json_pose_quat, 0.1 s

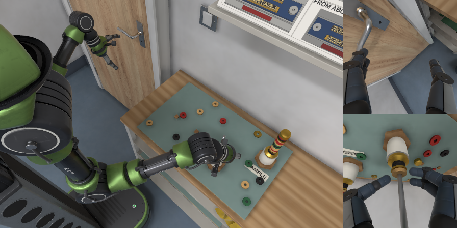R 480 -408 935, 42 25 -87, -44 89 4, 35, tips 0 -26 129, 12 26 131, -12 26 131. L 530 258 997, 64 10 -76, -61 -53 -59, 126, tips 0 75 145, 12 -74 147, -12 -74 147. Base. Camera 80 -552 1775, 39 39 -83, 68 -73 -2
{"right": {"position": [0.480, -0.408, 0.935], "rotation": [0.238, -0.216, 0.944, 0.078], "gripper": 0.035, "thumb": [0.000, -0.026, 0.129], "index": [0.012, 0.026, 0.131], "middle": [-0.012, 0.026, 0.131]}, "left": {"position": [0.530, 0.258, 0.997], "rotation": [0.207, -0.829, 0.438, -0.279], "gripper": 0.126, "thumb": [0.000, 0.075, 0.145], "index": [0.012, -0.074, 0.147], "middle": [-0.012, -0.074, 0.147]}, "base": [0.000, 0.000, 0.000]}

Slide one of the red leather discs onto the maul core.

{"right": {"position": [0.461, -0.412, 0.970], "rotation": [0.225, -0.224, 0.945, 0.078]}, "left": {"position": [0.530, 0.258, 0.998]}}
